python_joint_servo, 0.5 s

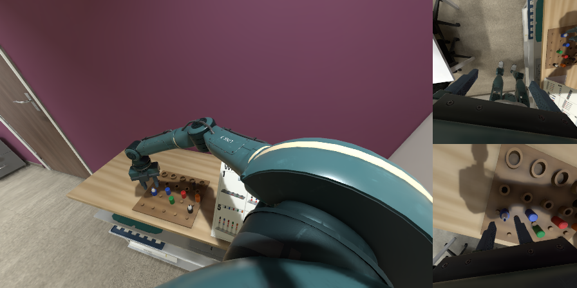R joints 79 24 -106 52 94 -68 65, 588 -221 77, 0 0 -100, -59 -80 0, 39. L joints 125 38 -97 105 -60 97 -113, 393 140 443, 0 0 -100, 0 -100 0, 110. Torso joints 485. Base. Head -52 36. Camera 83 -69 629, 50 -64 -59, -79 -62 0
right.servo_j([1.371, 0.416, -1.842, 0.906, 1.646, -1.183, 1.137])
right.gripper.move(0.039)
left.servo_j([2.183, 0.670, -1.701, 1.838, -1.045, 1.691, -1.971])
left.gripper.move(0.110)
torso.move(0.485)
base.move(0.000, 0.000, 0.000)
head.move(-0.907, 0.629)

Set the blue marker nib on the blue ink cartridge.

right.servo_j([1.348, 0.405, -1.838, 0.874, 1.638, -1.164, 1.120])
